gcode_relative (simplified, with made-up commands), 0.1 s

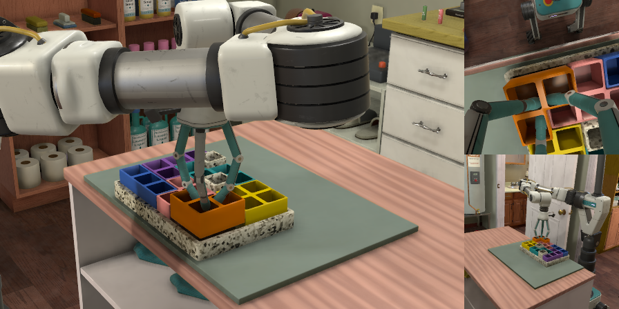R 368 -154 81, 3 2 -100, 66 75 4, 7, tips 0 -4 198, 11 6 199, -11 5 199. Camera -177 -1044 605, 51 77 -39, 83 -55 0

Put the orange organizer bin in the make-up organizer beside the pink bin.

G91 G1 X-0.4 Y0.0 Z-4.4 A0.0 B0.0 C0.0 S25.1
M100 (thumb) 0.5 -2.2 1.2
M100 (index) 3.6 2.2 2.5
M100 (middle) -3.6 2.2 2.7
